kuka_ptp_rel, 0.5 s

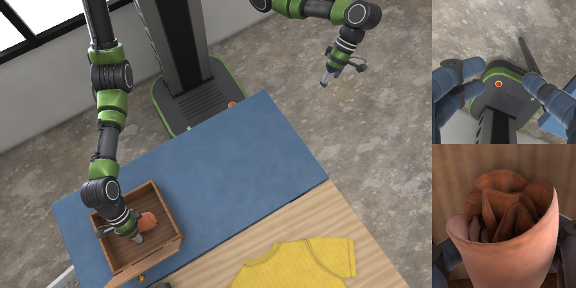R joints 27 28 68 20 -61 148, 647 -470 841, 0 0 -100, -100 -2 0, 12, tips 0 -15 144, 12 14 146, -12 14 147. L joints 19 13 103 42 -107 110, 532 301 913, 0 1 -100, 40 -92 0, 34, tips 0 26 146, 12 -25 146, -12 -25 146. Torso joints 637. Base. Camera 912 -256 1882, -35 12 -93, 47 88 -7

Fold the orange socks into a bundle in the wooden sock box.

R: PTP_REL {A1 -0.05, A2 -0.01, A3 -1.23, A4 0.23, A5 1.18, A6 -0.46}
R: GRIP(0.1)
R: SET_thumb({thumb_x 0.0, thumb_y -4.0, thumb_z 2.0})
R: SET_index({index_x 0.0, index_y 3.6, index_z 1.5})
R: SET_middle({middle_x 0.0, middle_y 3.6, middle_z 1.6})
L: GRIP(34.4)
